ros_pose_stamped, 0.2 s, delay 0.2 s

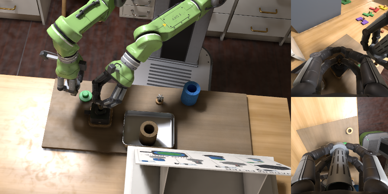R 603 -337 928, 0 0 -100, -100 7 0, 28, tips 19 -21 145, 18 23 145, -18 21 145, -18 -22 145. L 653 -238 931, 64 -48 -60, -60 -80 0, 0, tips 19 6 142, 18 -3 140, -18 -13 145, -18 13 145. Camera 1272 -71 2021, -52 -2 -85, -16 99 7
right_pose: {position: {x: 0.6028, y: -0.3367, z: 0.9278}, orientation: {x: 0.680, y: -0.733, z: 0.000, w: 0.000}}
right_gripper: {position: 0.0279}
right_thumb: {thumb_x: 0.0191, thumb_y: -0.0212, thumb_z: 0.1452}
right_index: {index_x: 0.0184, index_y: 0.0227, index_z: 0.1451}
right_middle: {middle_x: -0.0184, middle_y: 0.0214, middle_z: 0.1452}
right_ring: {ring_x: -0.0184, ring_y: -0.0224, ring_z: 0.1451}
left_pose: {position: {x: 0.6531, y: -0.2378, z: 0.9310}, orientation: {x: 0.848, y: -0.284, z: 0.423, w: 0.142}}
left_gripper: {position: 0.0000}
left_thumb: {thumb_x: 0.0187, thumb_y: 0.0062, thumb_z: 0.1423}
left_index: {index_x: 0.0184, index_y: -0.0029, index_z: 0.1402}
left_middle: {middle_x: -0.0184, middle_y: -0.0128, middle_z: 0.1447}
left_ring: {ring_x: -0.0184, ring_y: 0.0129, ring_z: 0.1446}

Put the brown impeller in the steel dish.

right_pose: {position: {x: 0.6026, y: -0.3364, z: 0.9282}, orientation: {x: 0.680, y: -0.733, z: 0.001, w: 0.000}}
right_gripper: {position: 0.0132}
right_thumb: {thumb_x: 0.0172, thumb_y: 0.0100, thumb_z: 0.1291}
right_index: {index_x: 0.0224, index_y: -0.0223, index_z: 0.1172}
right_middle: {middle_x: -0.0134, middle_y: -0.0216, middle_z: 0.1202}
right_ring: {ring_x: -0.0134, ring_y: 0.0206, ring_z: 0.1191}
left_pose: {position: {x: 0.6525, y: -0.1606, z: 0.9394}, orientation: {x: 0.849, y: -0.284, z: 0.422, w: 0.142}}
left_thumb: {thumb_x: 0.0186, thumb_y: -0.0174, thumb_z: 0.1271}
left_index: {index_x: 0.0184, index_y: 0.0270, index_z: 0.1182}
left_middle: {middle_x: -0.0184, middle_y: 0.0291, middle_z: 0.1147}
left_ring: {ring_x: -0.0184, ring_y: -0.0291, ring_z: 0.1145}
